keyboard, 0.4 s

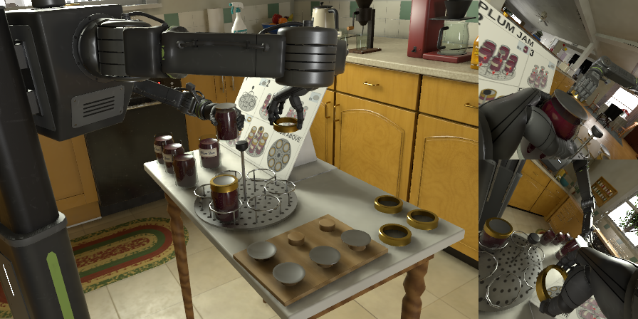R 97 327 995, -1 100 9, -86 -5 51, 60, tips 13 4 105, 18 76 105, 3 78 106, -10 74 103, -24 73 91. L -56 355 1128, 16 18 -97, -99 3 -16, 53, tips 13 -4 104, 17 -69 105, 3 -70 105, -11 -73 102, -24 -74 91. Base. Camera 532, -3 39 92, 100 7 0

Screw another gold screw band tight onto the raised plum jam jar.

R> a82 r35 w76 i2 q24 j1 x15 thumb -1 0 0 L> x15 thumb -1 0 0
